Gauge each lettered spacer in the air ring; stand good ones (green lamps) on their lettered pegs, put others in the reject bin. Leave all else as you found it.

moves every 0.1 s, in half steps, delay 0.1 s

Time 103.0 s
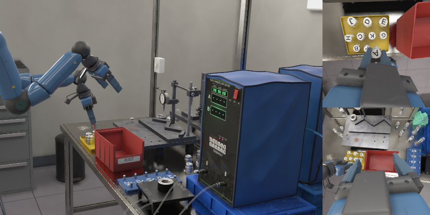C514 R451590697549572549571500429094e369595633 L422640744527596506523500403029e330587720

R505482552512472491500 L492436557498494509500
R502484538511478494500 L491450545500496508500
R501488524507486494500 L494464532501496504500
R501494512504492497500 L495480517500498502500
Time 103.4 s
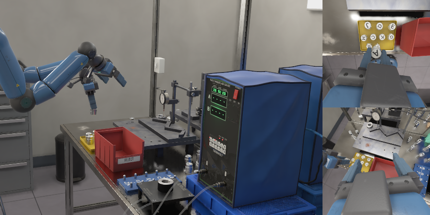C514 R452587708543564563583500444094e372594635 L420628755521598506526500403029e334584725

R499496506 L497490507
R498498502502500500500
hold
hold
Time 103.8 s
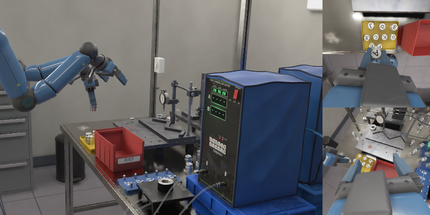C514 R452586709542563565584500446094e372594635 L420626757520598506527500404029e334583726

R500498498
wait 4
B501499497
B504496490
B508493479
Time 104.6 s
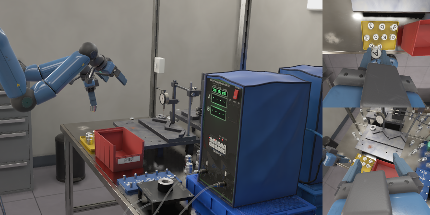C514 R453586708543563565584500445094e373594634 L421626756521598506526500403029e336583725

L504498497 B512489468
B515485458
B519481449
B522478441
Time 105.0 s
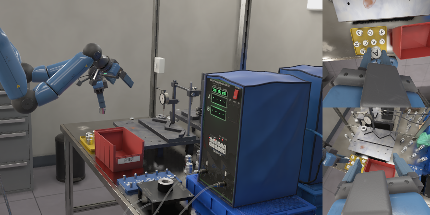C514 R466586689549563560577500436094e379594623 L439626740521598503515500401029e354583718

B523475434
B524473429
B526472425
B527472423
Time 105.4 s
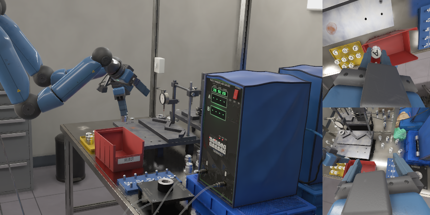C514 R485586649561563548562500422094e386594602 L470626705521598499495500400029e382583700

B527471423
B527472424
B525473428
B524475432
